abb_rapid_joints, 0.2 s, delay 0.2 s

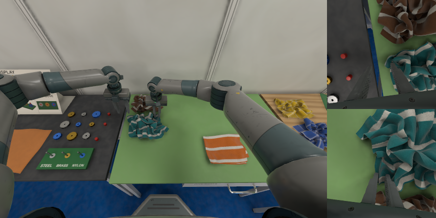R joints 76 4 -97 67 -100 77 64, 661 45 814, 0 0 -100, -1 100 0, 18. L joints 85 42 -100 95 85 -77 55, 634 254 890, 1 0 -100, 1 -100 0, 51. Torso joints 746. Base. Head 0 48. Camera 135 2 1469, 67 0 -75, 0 -100 0
T_ROB_R: MoveAbsJ [76.2,4.2,-96.9,66.8,-100.0,77.0,63.9], vmax, fine, tool0;
T_ROB_R: g_MoveTo 18.4;
T_ROB_L: MoveAbsJ [85.5,41.6,-100.1,95.2,84.7,-77.0,55.0], vmax, fine, tool0;
T_ROB_L: g_MoveTo 50.6;
Set_torso [745.6];
Set_base [0.0,0.0,0.0];
Set_head [0.1,48.0];

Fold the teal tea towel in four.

T_ROB_R: MoveAbsJ [75.9,2.9,-97.2,65.4,-100.1,77.1,63.9], vmax, fine, tool0;
T_ROB_R: g_MoveTo 9.3;
T_ROB_L: MoveAbsJ [85.5,41.5,-100.1,95.1,84.7,-77.0,55.0], vmax, fine, tool0;
Set_base [0.0,0.1,0.0];
